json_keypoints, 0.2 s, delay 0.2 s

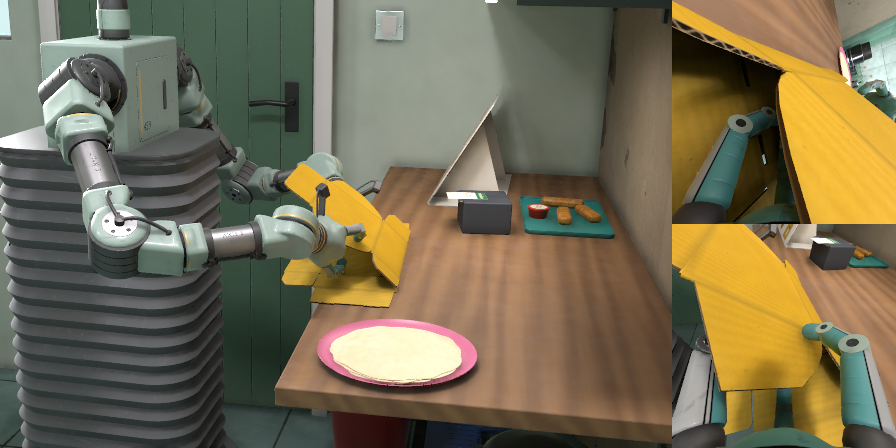R 520 -114 63, 19 91 -36, 87 -33 -38, 46, tips 0 -30 147, 28 16 147, -26 15 147. L 524 92 14, 51 -72 -46, 26 -38 89, 0, tips 0 11 146, 6 1 143, -6 2 144. Base. Camera 808 -1656 558, -18 94 -28, 98 20 2
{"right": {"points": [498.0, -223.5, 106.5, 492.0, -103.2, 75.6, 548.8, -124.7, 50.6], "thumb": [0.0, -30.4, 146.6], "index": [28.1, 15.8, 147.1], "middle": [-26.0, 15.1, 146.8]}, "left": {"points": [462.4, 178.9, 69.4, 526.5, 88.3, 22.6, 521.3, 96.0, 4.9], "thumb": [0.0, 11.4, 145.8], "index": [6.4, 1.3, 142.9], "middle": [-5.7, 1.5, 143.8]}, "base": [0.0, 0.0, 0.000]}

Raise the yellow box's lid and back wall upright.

{"right": {"points": [498.9, -223.1, 104.5, 499.4, -105.4, 70.3, 542.6, -121.9, 50.9], "thumb": [0.0, -30.7, 146.8], "index": [17.3, 13.5, 144.1], "middle": [-26.2, 15.2, 146.9]}, "left": {"points": [462.3, 177.7, 58.9, 531.4, 79.9, 28.5, 515.6, 102.4, -23.3], "thumb": [0.0, -20.9, 125.3], "index": [-25.5, 14.0, 116.9], "middle": [28.0, 15.0, 115.2]}}
